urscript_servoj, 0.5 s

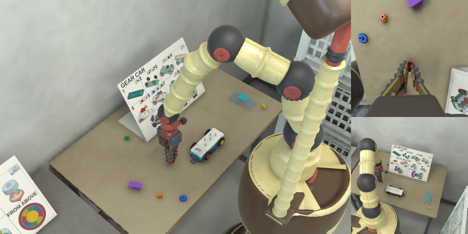R joints -20 18 41 99 0 21 -70, 479 166 53, 0 0 -100, 100 0 0, 8. Torso joints 279. Base. Camera -193 903 1446, 43 -50 -75, -76 -64 -1
servoj([-0.3511, 0.3138, 0.7177, 1.7329, 0.0079, 0.3725, -1.2224])
rq_move(239)
set_torso([0.279])
set_base([0.000, 0.000, 0.0000])

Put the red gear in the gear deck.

servoj([-0.2231, 0.1293, 0.7140, 1.8995, 0.0041, 0.3978, -1.4652])
rq_move(255)
set_base([0.000, 0.000, -0.0001])
